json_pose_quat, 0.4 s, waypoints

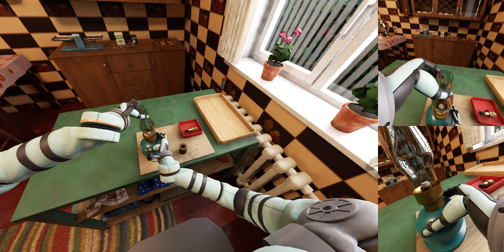R 538 -14 812, 68 61 -40, 69 -71 10, 81, tips 14 -13 102, 18 89 104, 3 90 105. L 540 -6 1002, 36 -67 -65, -89 -45 -2, 32, tips 12 -14 104, 17 -57 105, 4 -59 105. Base. Camera 149 -38 1328, 62 -26 -74, -33 -94 5
{"right": {"position": [0.538, -0.014, 0.812], "rotation": [0.168, -0.765, -0.339, -0.522], "gripper": 0.081, "thumb": [0.014, -0.013, 0.102], "index": [0.018, 0.089, 0.104], "middle": [0.003, 0.090, 0.105]}, "left": {"position": [0.540, -0.006, 1.002], "rotation": [0.209, 0.771, -0.481, 0.360], "gripper": 0.032, "thumb": [0.012, -0.014, 0.104], "index": [0.017, -0.057, 0.105], "middle": [0.004, -0.059, 0.105]}, "base": [0.000, 0.000, 0.000]}

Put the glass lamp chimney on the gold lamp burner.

{"right": {"position": [0.540, -0.015, 0.805], "rotation": [0.166, -0.767, -0.340, -0.519], "gripper": 0.075, "thumb": [0.001, 0.025, 0.104], "index": [0.018, 0.088, 0.104], "middle": [0.002, 0.056, 0.103]}, "left": {"position": [0.541, -0.007, 0.982], "rotation": [0.209, 0.772, -0.480, 0.361], "gripper": 0.017, "thumb": [0.013, -0.026, 0.102], "index": [0.017, -0.050, 0.103], "middle": [0.003, -0.054, 0.103]}}
